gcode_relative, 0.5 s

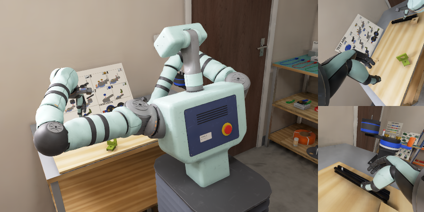R 456 -75 58, 61 -8 -79, 8 -98 16, 36, tips 13 15 105, 20 63 105, 5 64 105. L 341 360 229, 0 -1 -100, -91 42 0, 32, tips 12 -17 105, 20 -62 106, 6 -62 105. Base. Camera -696 574 692, 80 -44 -41, -50 -86 -5

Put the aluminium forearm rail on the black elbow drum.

T1 G91 G1 X12.3 Y-0.1 Z3.4 A4.9 B32.7 C-6.0 S36.0
T2 G91 G1 X-0.1 Y-0.3 Z0.1 A0.0 B0.0 C0.0 S32.8
